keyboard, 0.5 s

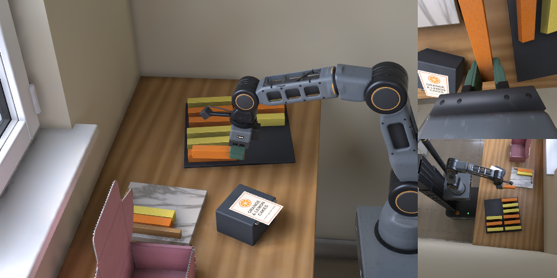R 12 1175 1449, -16 99 3, 13 -1 99, 24. Camera 1292, -3 61 79, 100 6 0

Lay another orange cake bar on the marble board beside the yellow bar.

> a73 f16 s87 e4 j2 x1
